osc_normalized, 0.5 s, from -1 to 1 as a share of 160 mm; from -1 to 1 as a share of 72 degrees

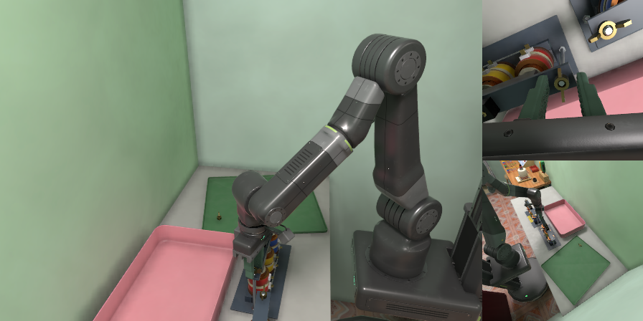R 435 208 158, 0 0 -100, 33 94 0, 32. Base. Camera 314 817 795, 21 -86 -48, -97 -22 -3

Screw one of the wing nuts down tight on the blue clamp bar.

[0.102, -0.125, 0.039, 0.001, 0.000, 0.079, 0.42, 0.000, 0.000, 0.000]
